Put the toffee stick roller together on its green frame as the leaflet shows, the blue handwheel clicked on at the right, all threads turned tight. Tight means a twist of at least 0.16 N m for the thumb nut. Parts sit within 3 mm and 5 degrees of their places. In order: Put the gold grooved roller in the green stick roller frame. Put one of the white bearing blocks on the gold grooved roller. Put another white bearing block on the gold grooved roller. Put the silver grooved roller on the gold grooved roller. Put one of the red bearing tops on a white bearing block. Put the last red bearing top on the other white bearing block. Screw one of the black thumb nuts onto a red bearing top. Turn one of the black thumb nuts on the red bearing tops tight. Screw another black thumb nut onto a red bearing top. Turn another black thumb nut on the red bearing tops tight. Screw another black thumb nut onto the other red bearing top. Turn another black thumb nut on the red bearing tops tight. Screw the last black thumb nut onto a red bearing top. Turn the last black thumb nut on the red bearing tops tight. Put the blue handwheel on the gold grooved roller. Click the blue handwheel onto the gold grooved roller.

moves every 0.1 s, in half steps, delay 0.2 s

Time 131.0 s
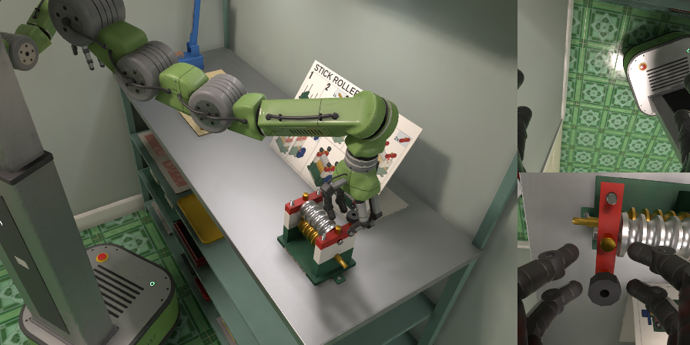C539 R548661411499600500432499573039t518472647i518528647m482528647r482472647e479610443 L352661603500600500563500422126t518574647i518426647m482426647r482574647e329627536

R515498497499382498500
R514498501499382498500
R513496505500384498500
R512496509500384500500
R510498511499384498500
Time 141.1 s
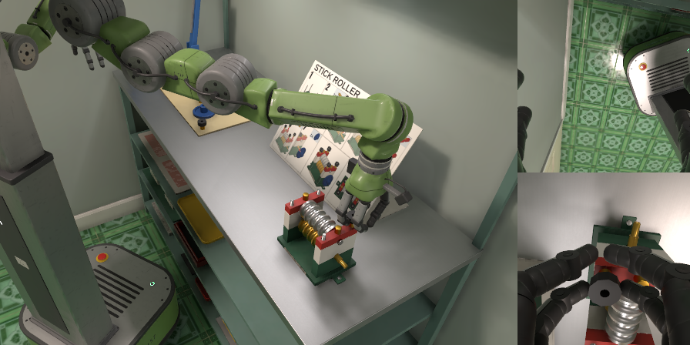C539 R554662410500600500416500445010t518486645i518512645m482521647r482479647e483601442 L352661603500600500563500422126t518574647i518426647m482426647r482574647e329626536

R479500503500620502500m500495499
R480500506500618500500m500494499r500506499
R481498510500618500500
R485498513501620502500m500493498r500506498
R488500516501620502500r500507498
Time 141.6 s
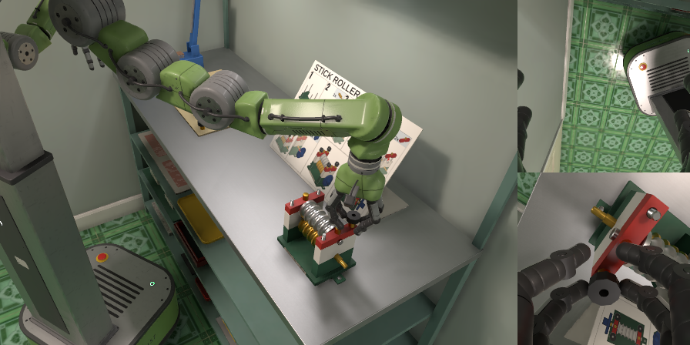C539 R549662410501600500413501550020t518482647i518518647m482521648r482479648e480610442 L352661603500600500563500422126t518574647i518426647m482426647r482574647e329626536

R490500516500618500500m500492498
R494498517500618500500m500492497r500508497
R498498516500620500500
R502498517502620500500m500491497
R507498516502620500500r500509497
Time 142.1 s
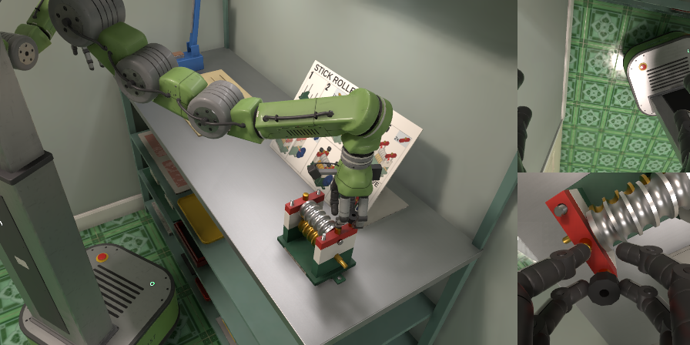C539 R547662414500600500506500600020t518482647i518518647m482520648r482480648e478616445 L352661603500600500563500422126t518574647i518426647m482426647r482574647e329626536

R509498512500620500500m500490497
R512498509500620500500
R513498505500620500500m500489496r500510497
R514498501500618500500
R515496497500620498500
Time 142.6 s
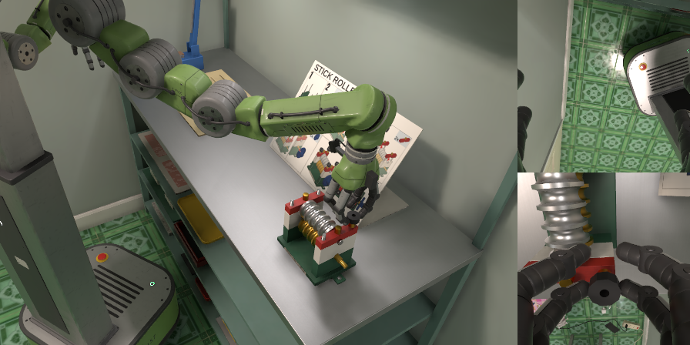C539 R550662418500600500592500538020t518482647i518518647m482520647r482480647e480616446 L352661603500600500563500422126t518574647i518426647m482426647r482574647e329626536

R514496493500620498500m500488496r500511497
R511496490500620498500r500511496
R509496488500612498500
R504496493500572500500m500487496r500512496
R499496496
